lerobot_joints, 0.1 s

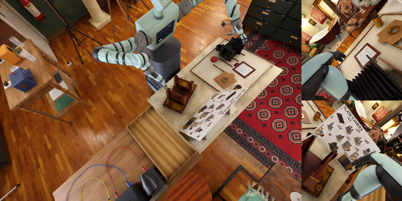R joints 63 119 -34 126 -96 65 -168, 459 -341 292, 0 0 -100, 98 17 0, 81, tips 13 -10 103, 18 89 104, 3 90 105. L joints 64 99 -51 118 88 -60 61, 531 353 170, 1 0 -100, -100 7 -1, 81, tips 13 31 89, 18 -110 90, 4 -111 91. Torso joints 144. Base. Camera 867 -563 1037, -43 12 -89, 63 75 -20
{"right_j1.pos": 62.8, "right_j2.pos": 119.0, "right_j3.pos": -33.6, "right_j4.pos": 125.8, "right_j5.pos": -95.9, "right_j6.pos": 64.6, "right_j7.pos": -167.6, "right_grip.pos": 100, "right_thumb_x.pos": 12.6, "right_thumb_y.pos": -10.4, "right_thumb_z.pos": 103.3, "right_index_x.pos": 17.8, "right_index_y.pos": 89.0, "right_index_z.pos": 104.3, "right_middle_x.pos": 3.4, "right_middle_y.pos": 89.6, "right_middle_z.pos": 105.3, "left_j1.pos": 63.6, "left_j2.pos": 99.3, "left_j3.pos": -50.9, "left_j4.pos": 118.2, "left_j5.pos": 88.3, "left_j6.pos": -59.7, "left_j7.pos": 60.7, "left_grip.pos": 100, "left_thumb_x.pos": 13.0, "left_thumb_y.pos": 31.2, "left_thumb_z.pos": 89.3, "left_index_x.pos": 18.0, "left_index_y.pos": -110.2, "left_index_z.pos": 89.7, "left_middle_x.pos": 3.6, "left_middle_y.pos": -110.6, "left_middle_z.pos": 90.6, "t1.pos": 144.2, "forward.pos": 0.0, "left.pos": 0.0, "turn_left.pos": 0.0}

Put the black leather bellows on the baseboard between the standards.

{"right_j1.pos": 62.8, "right_j2.pos": 119.0, "right_j3.pos": -33.6, "right_j4.pos": 125.8, "right_j5.pos": -95.9, "right_j6.pos": 64.6, "right_j7.pos": -167.7, "right_grip.pos": 100, "right_thumb_x.pos": 12.6, "right_thumb_y.pos": -10.3, "right_thumb_z.pos": 103.3, "right_index_x.pos": 17.8, "right_index_y.pos": 89.0, "right_index_z.pos": 104.3, "right_middle_x.pos": 3.4, "right_middle_y.pos": 89.6, "right_middle_z.pos": 105.3, "left_j1.pos": 63.6, "left_j2.pos": 99.5, "left_j3.pos": -50.8, "left_j4.pos": 117.5, "left_j5.pos": 88.7, "left_j6.pos": -59.5, "left_j7.pos": 59.9, "left_grip.pos": 100, "left_thumb_x.pos": 12.5, "left_thumb_y.pos": 30.9, "left_thumb_z.pos": 89.8, "left_index_x.pos": 17.9, "left_index_y.pos": -109.6, "left_index_z.pos": 89.3, "left_middle_x.pos": 3.7, "left_middle_y.pos": -110.6, "left_middle_z.pos": 90.5, "t1.pos": 144.2, "forward.pos": 0.0, "left.pos": 0.2, "turn_left.pos": 0.0}
